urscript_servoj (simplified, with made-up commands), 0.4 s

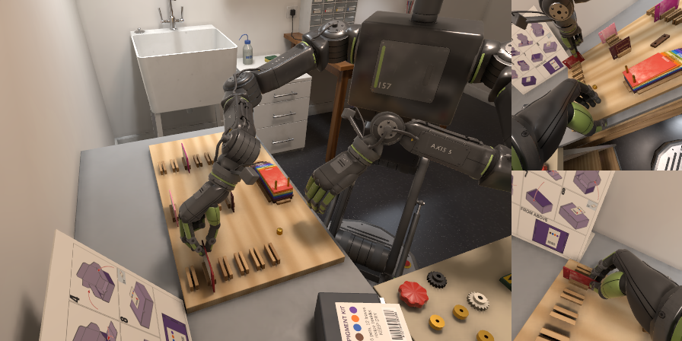R joints 68 35 -69 72 35 -67 87, 684 -256 75, 23 21 -95, 76 -65 4, 0, tips 15 40 124, 24 53 125, 6 53 125, -10 40 61, -21 40 55. L joints 68 17 -78 107 48 -71 53, 430 -89 88, -9 -11 -99, -80 61 0, 35, tips 15 -22 125, 21 -71 125, 4 -72 126, -12 -73 122, -27 -75 109. Torso joints 388. Base. Camera 1046 66 618, -71 -39 -59, -48 88 0
right: servoj([1.1864, 0.6090, -1.2043, 1.2595, 0.6045, -1.1734, 1.5187])
right: rq_move(255)
right: set_thumb([0.015, 0.040, 0.124])
right: set_index([0.024, 0.053, 0.125])
right: set_middle([0.006, 0.053, 0.125])
right: set_ring([-0.010, 0.040, 0.061])
right: set_little([-0.021, 0.040, 0.055])
left: servoj([1.1817, 0.3051, -1.3568, 1.8631, 0.8354, -1.2309, 0.9165])
left: rq_move(162)
left: set_thumb([0.015, -0.022, 0.125])
left: set_index([0.021, -0.071, 0.125])
left: set_middle([0.004, -0.072, 0.126])
left: set_ring([-0.012, -0.073, 0.122])
left: set_little([-0.027, -0.075, 0.109])
set_torso([0.388])
set_base([0.000, 0.000, 0.0000])

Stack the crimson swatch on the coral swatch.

right: servoj([1.2023, 0.6152, -1.1950, 1.2735, 0.6171, -1.1961, 1.5076])
right: set_thumb([0.017, 0.053, 0.119])
right: set_index([0.022, 0.047, 0.122])
right: set_middle([0.006, 0.046, 0.122])
right: set_ring([-0.010, 0.041, 0.058])
right: set_little([-0.021, 0.041, 0.053])
left: set_thumb([0.015, -0.021, 0.125])
left: set_index([0.021, -0.072, 0.126])
set_base([0.000, 0.000, 0.0004])
